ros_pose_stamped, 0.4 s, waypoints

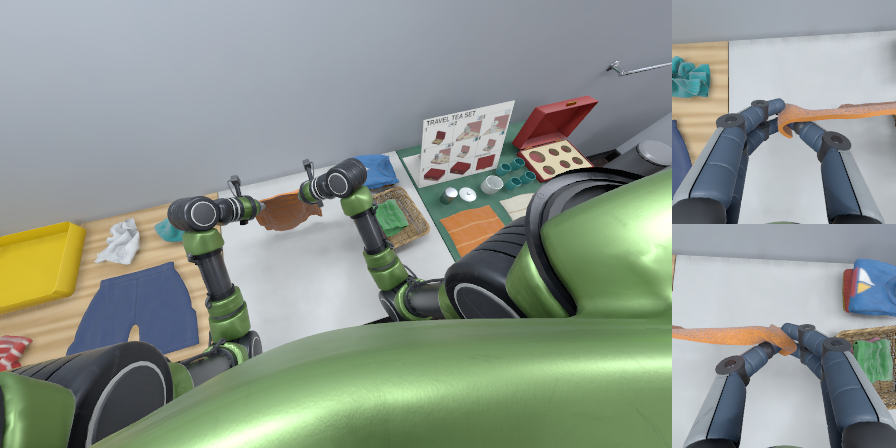R 507 -56 1069, 54 0 -84, 12 -99 8, 0, tips 0 -5 145, 12 6 146, -12 7 147. L 506 139 1068, 55 1 -84, -11 -99 -8, 0, tips 0 6 146, 12 -7 148, -12 -5 147. Base. Camera 92 -16 1682, 42 -12 -90, -27 -96 0
right_pose: {position: {x: 0.5068, y: -0.0560, z: 1.0685}, orientation: {x: 0.956, y: 0.070, z: 0.282, w: 0.021}}
right_gripper: {position: 0.0000}
right_thumb: {thumb_x: 0.0000, thumb_y: -0.0055, thumb_z: 0.1450}
right_index: {index_x: 0.0115, index_y: 0.0056, index_z: 0.1465}
right_middle: {middle_x: -0.0115, middle_y: 0.0072, middle_z: 0.1470}
left_pose: {position: {x: 0.5055, y: 0.1389, z: 1.0684}, orientation: {x: -0.956, y: 0.063, z: -0.285, w: 0.022}}
left_gripper: {position: 0.0000}
left_thumb: {thumb_x: 0.0000, thumb_y: 0.0056, thumb_z: 0.1459}
left_index: {index_x: 0.0115, index_y: -0.0075, index_z: 0.1476}
left_middle: {middle_x: -0.0115, middle_y: -0.0054, middle_z: 0.1466}
base: {forward: 0.0000, left: 0.0000, turn_left: 0.000}

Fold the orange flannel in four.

right_pose: {position: {x: 0.5068, y: -0.0561, z: 1.0686}, orientation: {x: 0.956, y: 0.071, z: 0.283, w: 0.021}}
right_gripper: {position: 0.0003}
right_thumb: {thumb_x: 0.0000, thumb_y: 0.0222, thumb_z: 0.1269}
right_index: {index_x: 0.0115, index_y: -0.0165, index_z: 0.1342}
right_middle: {middle_x: -0.0115, middle_y: -0.0164, middle_z: 0.1345}
left_pose: {position: {x: 0.5055, y: 0.1388, z: 1.0684}, orientation: {x: -0.956, y: 0.063, z: -0.285, w: 0.022}}
left_gripper: {position: 0.0005}
left_thumb: {thumb_x: 0.0000, thumb_y: -0.0240, thumb_z: 0.1267}
left_index: {index_x: 0.0115, index_y: 0.0182, index_z: 0.1339}
left_middle: {middle_x: -0.0115, middle_y: 0.0165, middle_z: 0.1344}
base: {forward: 0.0002, left: -0.0006, turn_left: 0.000}
